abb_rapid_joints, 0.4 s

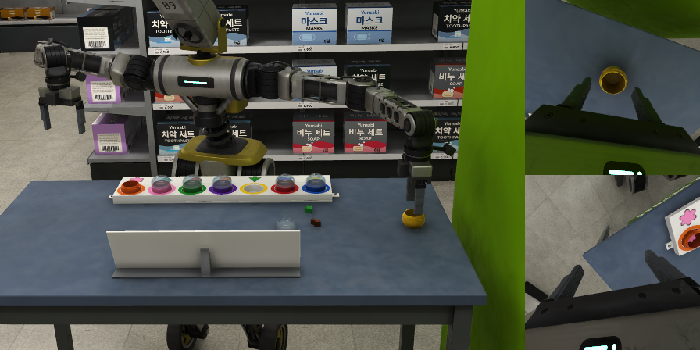R joints 142 77 -124 122 -72 99 -134, 331 -330 173, 0 0 -100, 4 100 0, 110. L joints 89 78 -87 44 89 -91 -105, 357 688 64, -1 0 -100, 94 33 -1, 73. Torso joints 368. Base. Camera 1926 822 779, -88 -30 -38, -31 95 -2
T_ROB_R: MoveAbsJ [142.1,77.1,-123.8,122.0,-72.2,99.0,-134.5], vmax, fine, tool0;
T_ROB_R: g_MoveTo 110.0;
T_ROB_L: MoveAbsJ [88.5,77.8,-87.5,43.5,88.7,-90.8,-105.0], vmax, fine, tool0;
T_ROB_L: g_MoveTo 72.7;
Set_torso [367.9];
Set_base [0.0,0.0,0.0];

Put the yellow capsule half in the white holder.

T_ROB_R: MoveAbsJ [142.1,77.0,-123.9,122.0,-72.2,98.9,-134.4], vmax, fine, tool0;
T_ROB_L: MoveAbsJ [86.4,77.3,-87.6,42.7,89.9,-88.9,-105.2], vmax, fine, tool0;
